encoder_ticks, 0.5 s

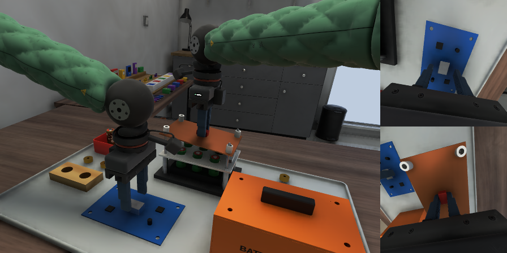R joints 103 29 -105 85 -79 82 -36, 885 -96 144, 1 0 -100, 100 0 1, 18. L joints 105 25 -114 109 -83 69 -10, 691 -14 46, 0 0 -100, -100 0 0, 50. Torso joints 517. Camera 333 -270 389, 86 33 -38, 38 -93 5
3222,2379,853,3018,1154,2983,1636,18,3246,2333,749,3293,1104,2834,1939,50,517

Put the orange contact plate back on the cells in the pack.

3214,2379,851,3018,1148,2977,1638,11,3246,2333,749,3293,1104,2834,1939,50,517
